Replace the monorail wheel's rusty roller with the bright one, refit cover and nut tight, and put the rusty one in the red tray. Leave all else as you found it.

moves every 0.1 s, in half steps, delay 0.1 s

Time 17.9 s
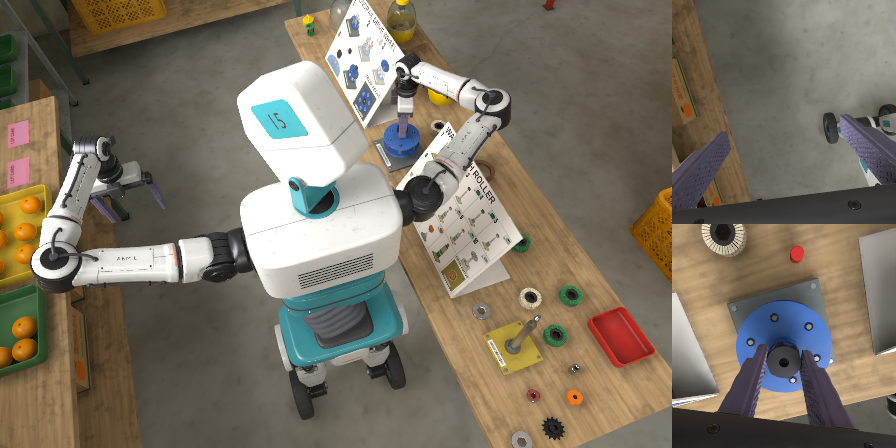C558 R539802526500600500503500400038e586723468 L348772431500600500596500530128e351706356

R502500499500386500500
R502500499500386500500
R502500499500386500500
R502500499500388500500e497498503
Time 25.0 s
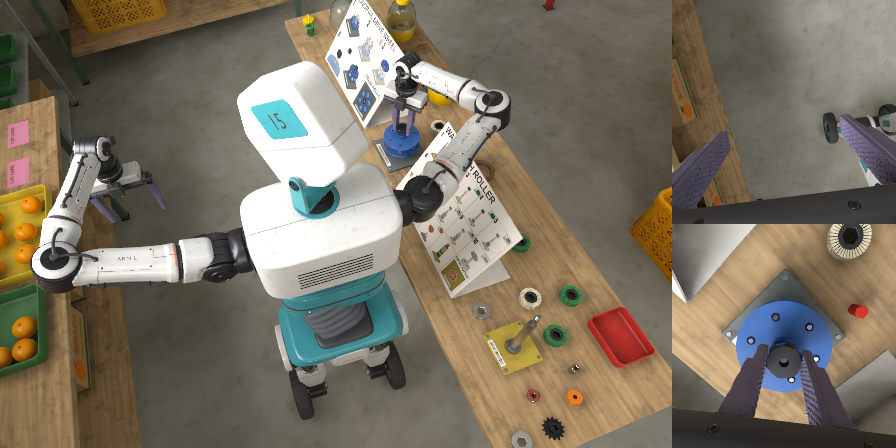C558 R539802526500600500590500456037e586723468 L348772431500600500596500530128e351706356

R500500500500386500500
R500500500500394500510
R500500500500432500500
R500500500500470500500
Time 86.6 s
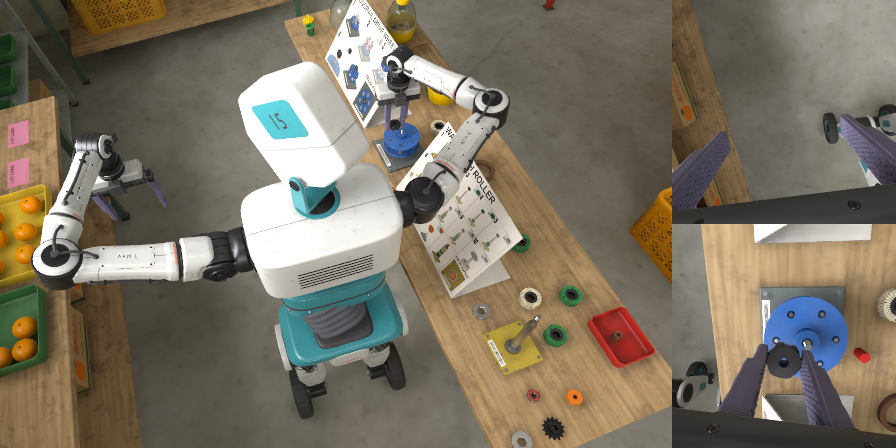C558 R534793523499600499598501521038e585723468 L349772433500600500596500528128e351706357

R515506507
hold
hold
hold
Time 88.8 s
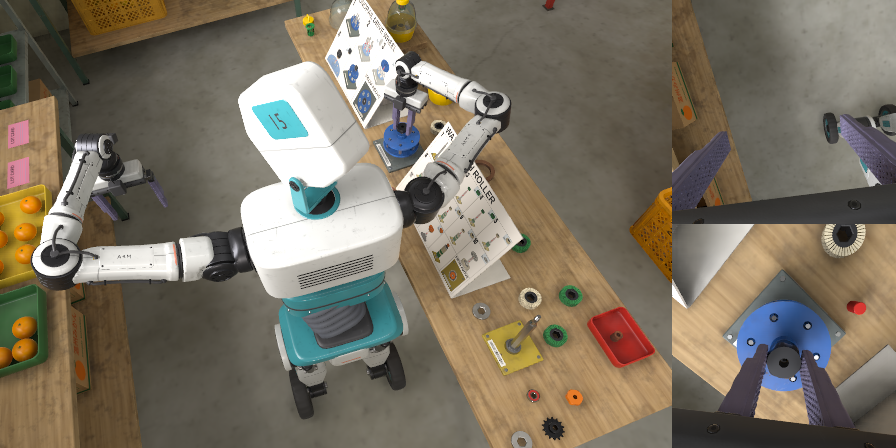C558 R539801526500600500575500434038e586725468 L349772432500600500596500528128e351706357

R498506501500612500500
R498506501500612500500e498494501
R498506501500612500500
R498506501500612500500
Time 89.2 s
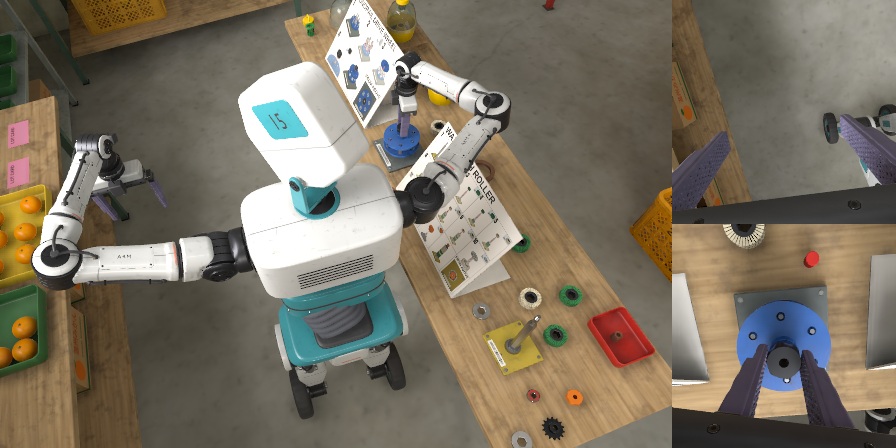C558 R539801526500600500500500400038e586724468 L349772432500600500596500528128e351706357

R498506501500612500500
R498506501500614500500e498496501
R498506501500614500500
R498506501500612500500
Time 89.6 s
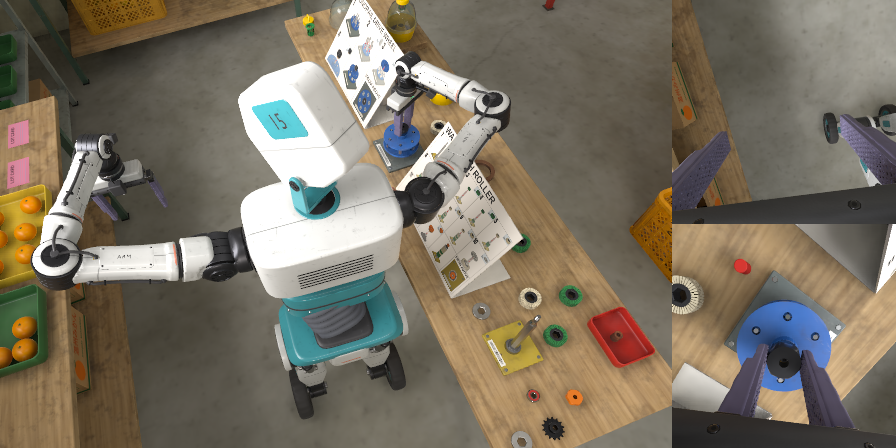C558 R539801526500600500425500434038e586724468 L349772432500600500596500528128e351706357

R498506501500612500500e498494501
R498506501500612500500
R498506501500612500500
R498506501500612500500
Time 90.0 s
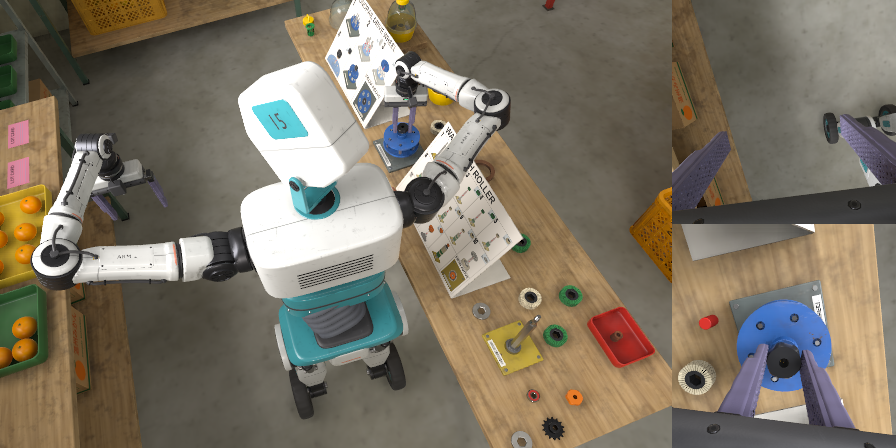C558 R539801526500600500401500513038e586723468 L349772432500600500596500528128e351706357

R498506501500612500500
R498506501500612500500e499492498
R498506501500612500500
R498506501500612500500
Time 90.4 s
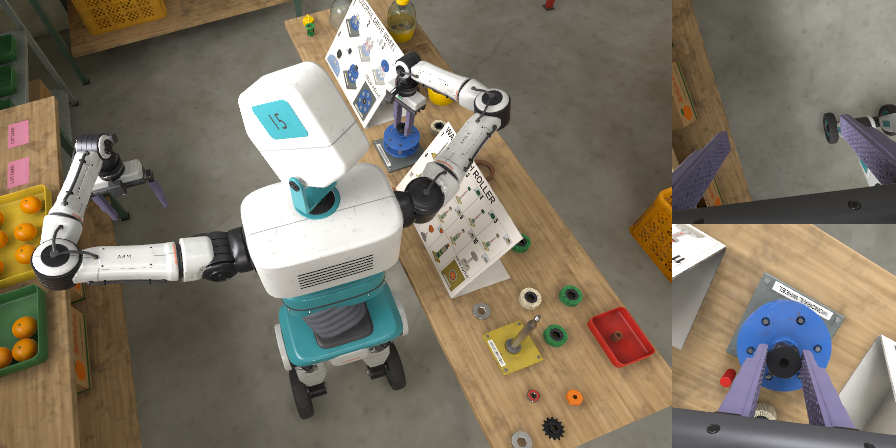C558 R539801526500600500444500583038e585722468 L349772432500600500596500528128e351706357

R498506501500612500500
R498506501500612500500
R498506501500606500510e499490498
R498506501500570500509
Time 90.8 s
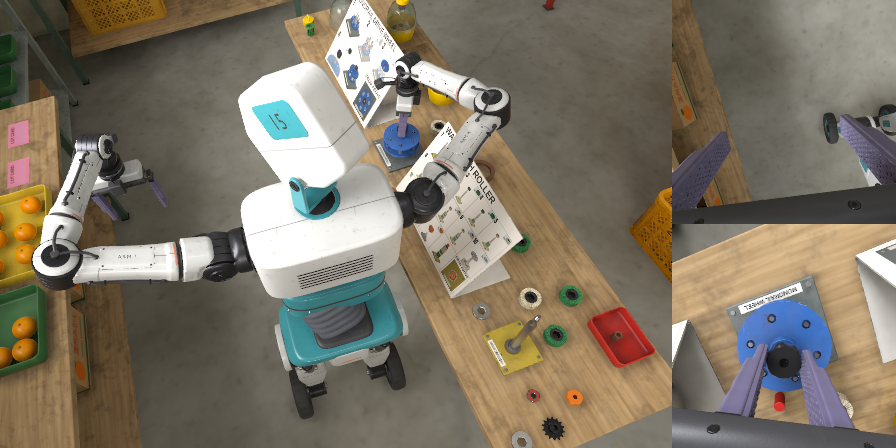C558 R539801526500600500526500597038e585722468 L349772433500600500596500528128e351706357

R498506501500530500500
hold
R500504500
hold
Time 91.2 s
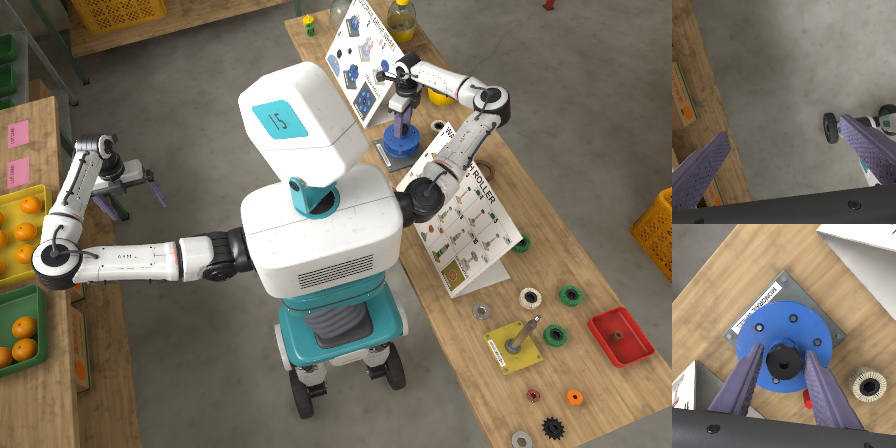C558 R538802526500600500555500583047e585721468 L349772433500600500596500528128e351706357

hold
hold
hold
R500500500500452500500
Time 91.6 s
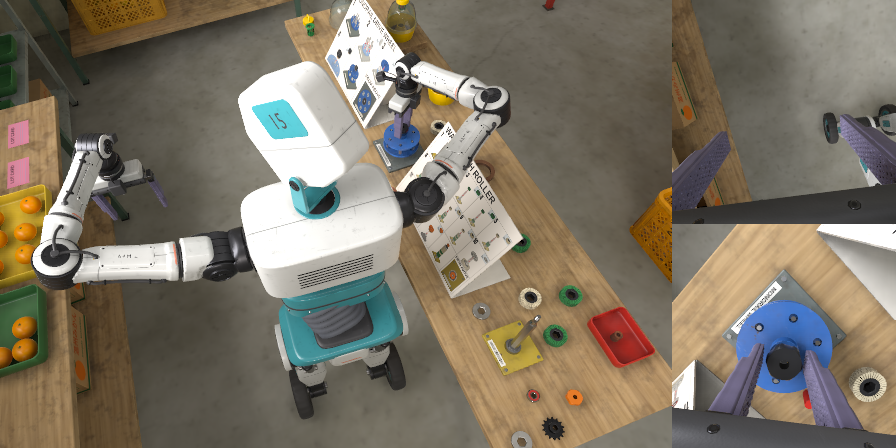C558 R539802526500600500555500583047e585720468 L349772433500600500596500528128e351706357

R500498500500404500500
R500500500500388500500
R500500500500386500500
R500500500500386500500
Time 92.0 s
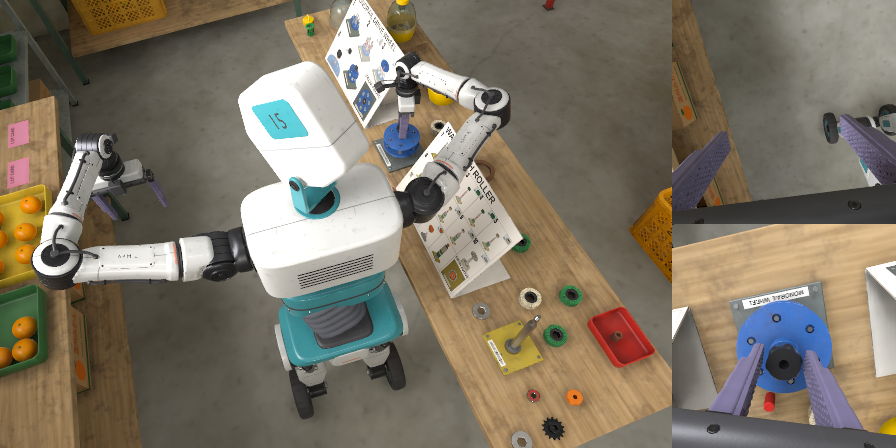C558 R538802526500600500490500599047e585722468 L349772433500600500596500528128e351706357

R500500500500386500500e500500500
R500500500500386500500
R500500500500386500500
R502500499500388500500
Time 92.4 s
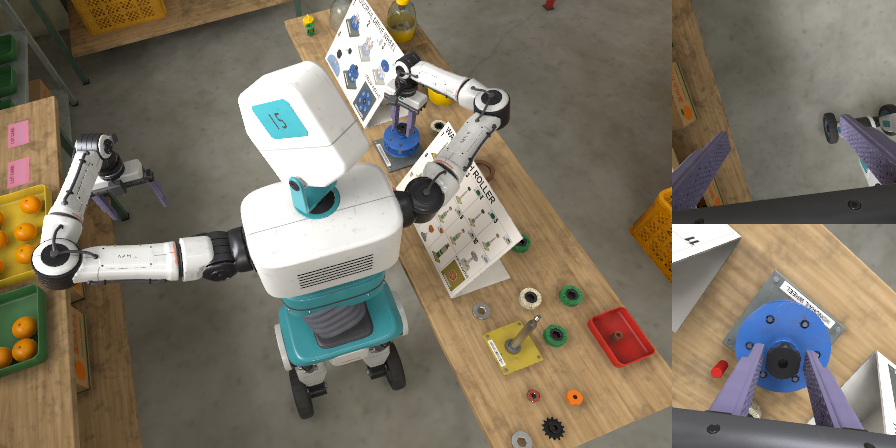C558 R538802526500600500417500556047e585723468 L349772433500600500596500528128e351706357

R500500500501388502500e503498497
R500500500500386500500
R500498500500386500500
R500500500500386500500
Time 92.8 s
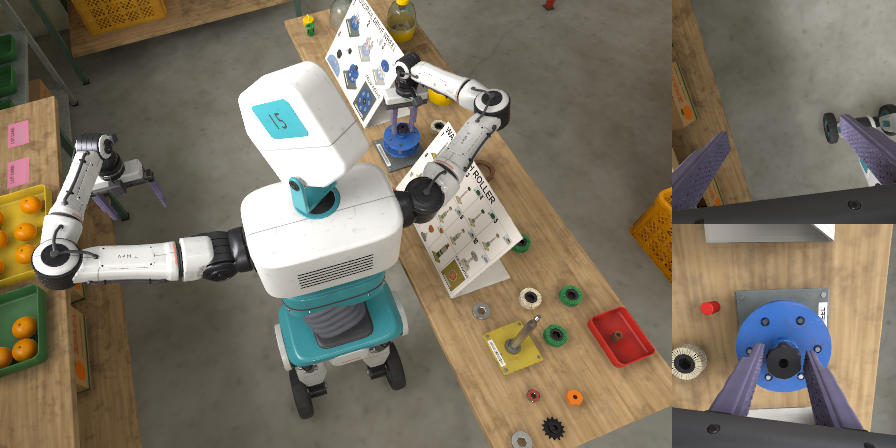C558 R539801526500600500404500473047e586723468 L349772433500600500596500528128e351706357

R500502500500386500500
R500500500500386500500
R500498500500388500500e503500497
R500500500501388502500
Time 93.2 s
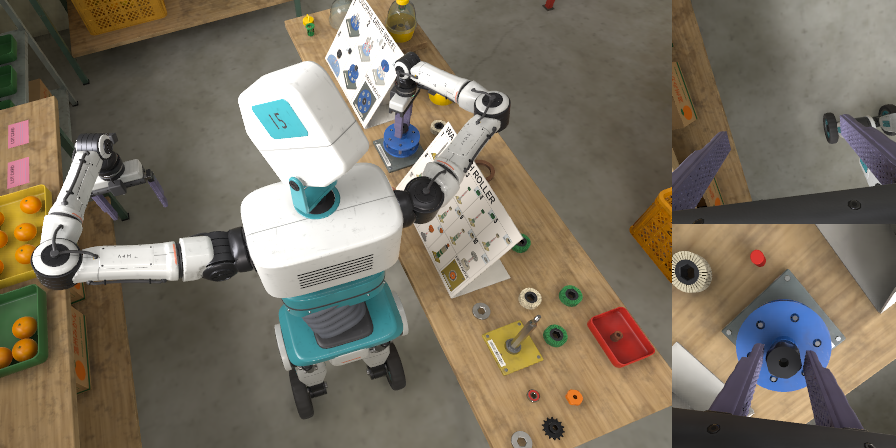C558 R539801526500600500459500409047e586725468 L349772433500600500596500528128e351706357

R500500500500386500500
R500500500500386500500e500500500
R500500500500386500500
R500498500500386500500
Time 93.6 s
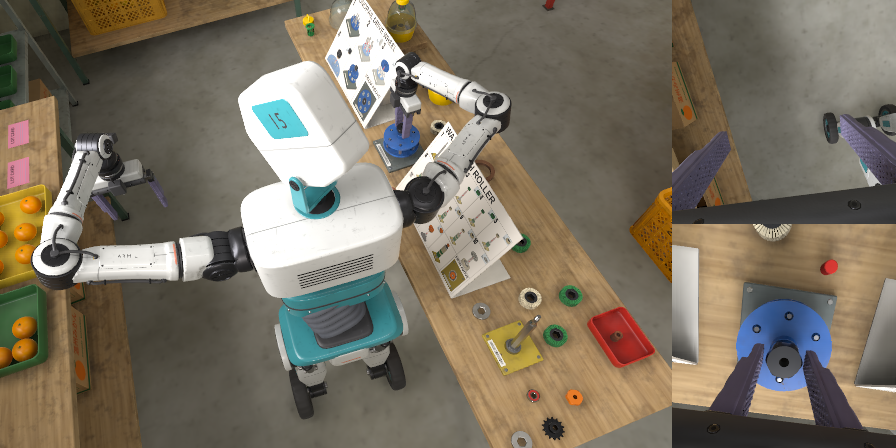C558 R538801526500600501544501410047e586725468 L349772433500600500596500528128e351706357

R500500500500388500500
R501500502500388500500e498498501
R500500500499394498480
R500498500500434500500
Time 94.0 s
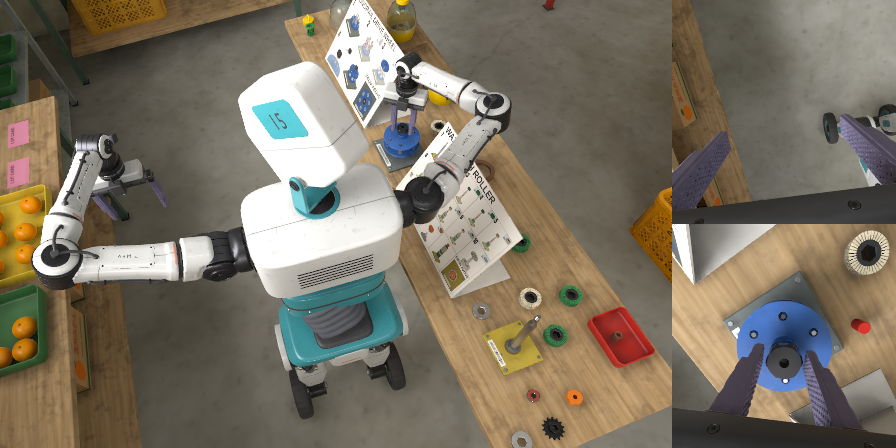C558 R539801526500600500597500475047e586725468 L349772433500600500596500528128e351706357

R500500500500478500500
hold
R498500501500508500500
R498500501500548500500
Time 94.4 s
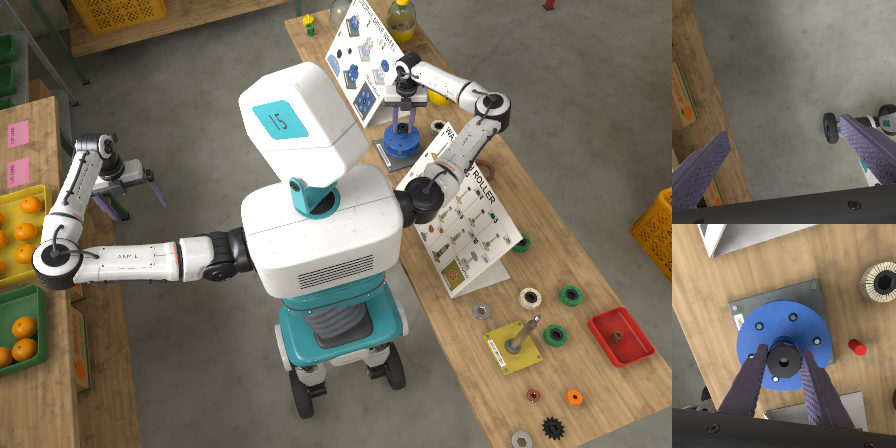C558 R539801526500600500600500494038e586725468 L349772433500600500596500528128e351706357

R498500501500592500500
R498500501500610500500
R498500501500612500500e501492497
R500500500500614500500
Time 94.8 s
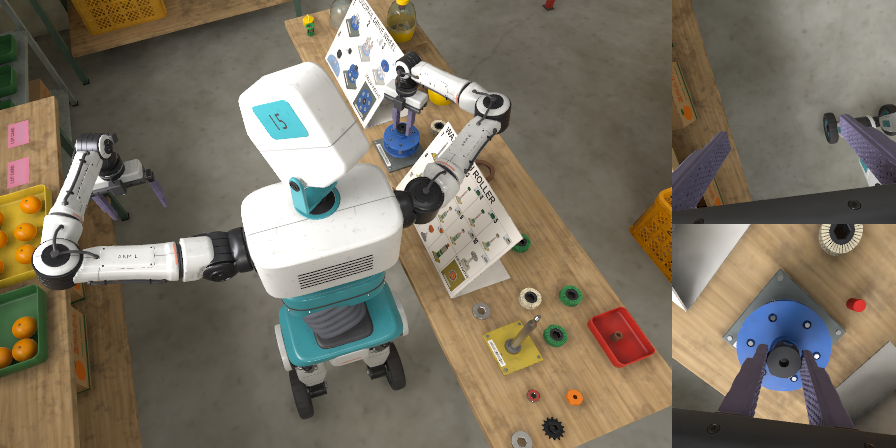C558 R539801526500600500573500432038e586726468 L349772433500600500596500528128e351706357

R500500500500614500500
R500500500500612500500
R500500500500612500500e498494501
R500500500500614500500
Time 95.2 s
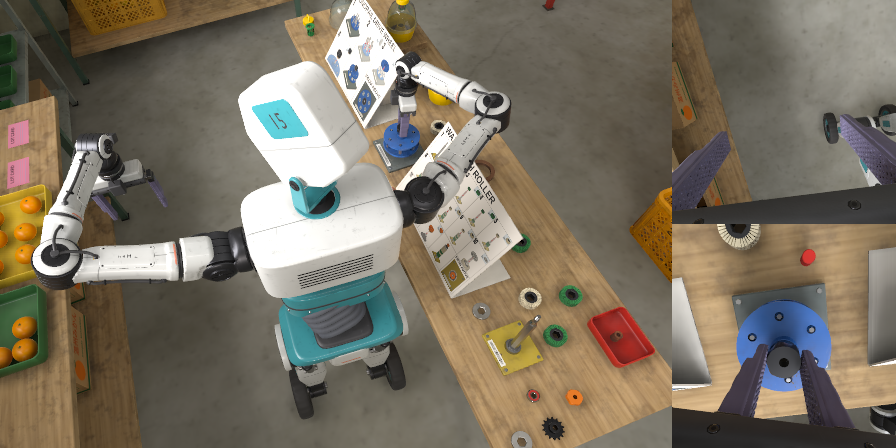C558 R539801526500600500496500400038e586725468 L349772433500600500596500528128e351706357

R500500500500614500500
R500500500500614500500
R500500500500614500500e498492501
R500500500500612500500
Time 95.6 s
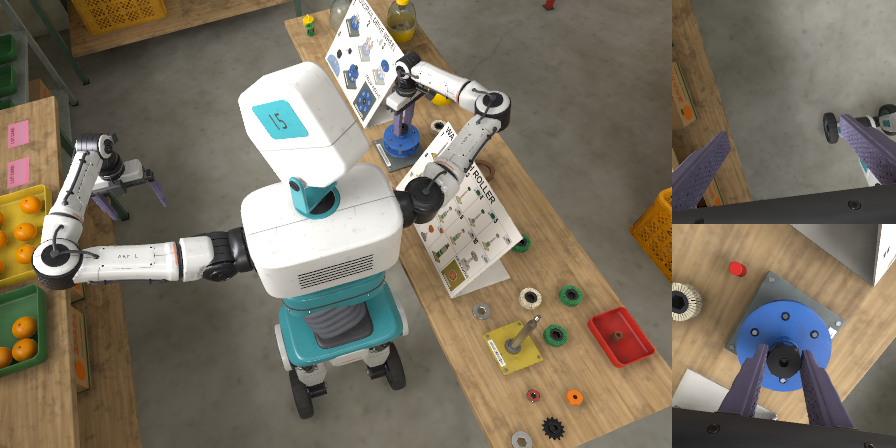C558 R539801526500600500421500439038e586724468 L349772433500600500596500528128e351706357

R498500501500612500500
R497500499500614500500
R497500499500614500500e498496501
R497500499500612500500
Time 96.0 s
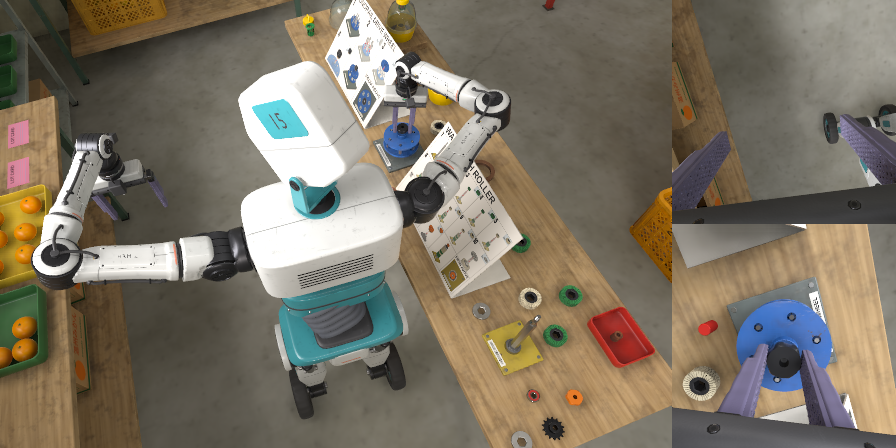C558 R539801526500600500402500521038e586723468 L349772433500600500596500528128e351706357

R497500499500612500500
R497500499500614500500e498494501
R497500499500614500500
R497500499501612502500
